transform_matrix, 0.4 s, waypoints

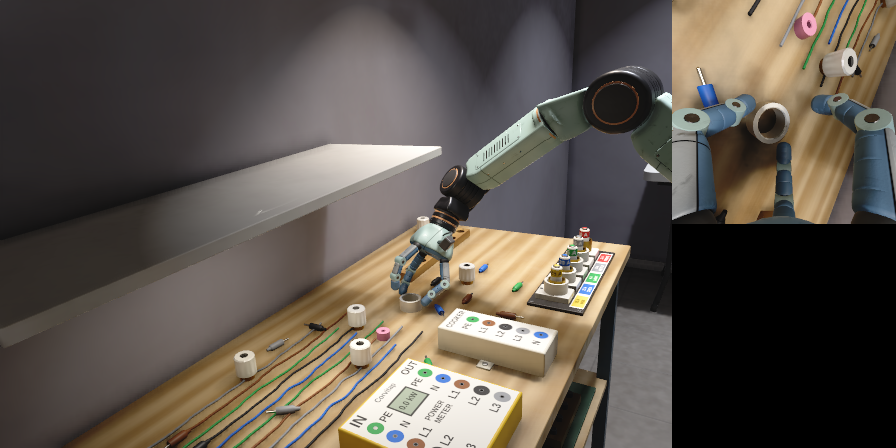R 594 99 42, 23 60 -77, 95 5 32, 64, tips 0 -40 147, 34 19 146, -35 20 147. Base. Camera 95 958 514, 59 -75 -30, -80 -60 -9
matrix: -0.227 0.946 0.233 0.594 0.801 0.046 0.597 0.099 0.554 0.322 -0.768 0.042; gripper: 0.064; thumb: 0.000 -0.040 0.147; index: 0.034 0.019 0.146; middle: -0.035 0.020 0.147
base: 0.000 0.000 0.000

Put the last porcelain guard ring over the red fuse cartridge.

matrix: -0.228 0.945 0.234 0.597 0.801 0.045 0.597 0.104 0.554 0.324 -0.767 0.036; thumb: 0.000 -0.041 0.147; index: 0.033 0.019 0.146
